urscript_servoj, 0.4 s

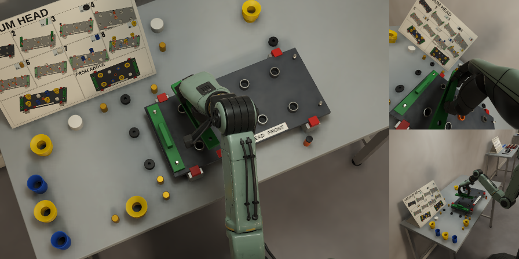R joints -5 5 116 13 -87 -18, 567 107 1019, 0 0 -100, 89 45 0, 58, tips 19 16 148, 31 97 150, 8 89 150, -14 52 67. Torso joints 789. Base. Camera 92 131 2245, 33 -2 -94, -3 -100 1
servoj([-0.0921, 0.0959, 2.0292, 0.2192, -1.5156, -0.3151])
rq_move(126)
set_thumb([0.019, 0.016, 0.148])
set_index([0.031, 0.097, 0.150])
set_middle([0.008, 0.089, 0.150])
set_ring([-0.014, 0.052, 0.067])
set_torso([0.789])
set_base([0.000, 0.000, 0.0000])

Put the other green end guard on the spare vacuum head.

servoj([-0.0935, 0.0951, 2.0312, 0.2174, -1.5158, -0.3146])
rq_move(159)
set_thumb([0.020, 0.028, 0.147])
set_index([0.029, 0.086, 0.149])
set_middle([0.008, 0.088, 0.149])
set_base([-0.012, 0.001, -0.1915])
